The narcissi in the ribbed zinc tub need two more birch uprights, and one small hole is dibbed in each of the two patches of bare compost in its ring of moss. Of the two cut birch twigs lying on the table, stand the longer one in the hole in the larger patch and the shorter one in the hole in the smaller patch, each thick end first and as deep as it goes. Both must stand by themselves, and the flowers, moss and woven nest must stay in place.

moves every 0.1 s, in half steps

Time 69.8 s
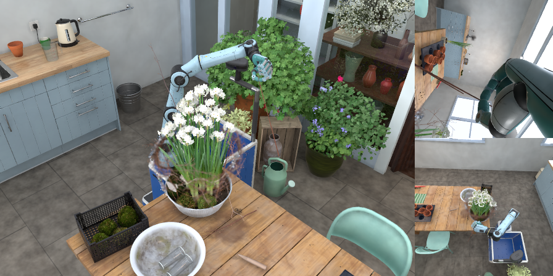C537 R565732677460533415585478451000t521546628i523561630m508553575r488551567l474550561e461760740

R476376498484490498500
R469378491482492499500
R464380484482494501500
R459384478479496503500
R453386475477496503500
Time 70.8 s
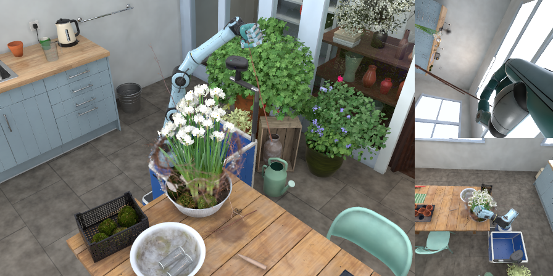C537 R547682669463507407588470463000t521546628i523561630m508553575r488551567l474550561e463761738

R430400471474508510500
R427404473474510510500
R427410475474510510500
R440428481480508509500
R457450487485508506500
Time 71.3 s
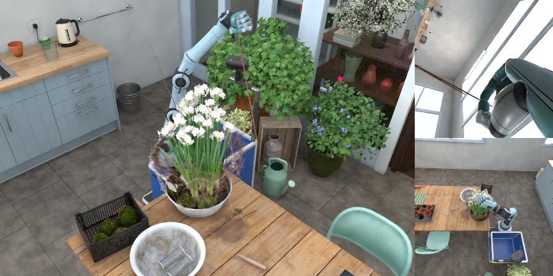C537 R531662664458489410588470463000t521546628i523561630m508553575r488551567l474550561e464761736

R477474494
R490488499
R496496499498500502500
hold
hold
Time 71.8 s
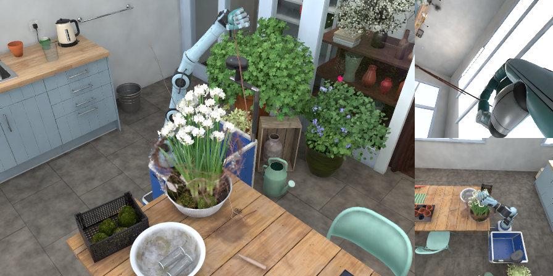C537 R529658663457485411588470462000t521546628i523561630m508553575r488551567l474550561e464761735

hold
hold
R491500503500504500500
R481500505502508500500
R471504508504512503500
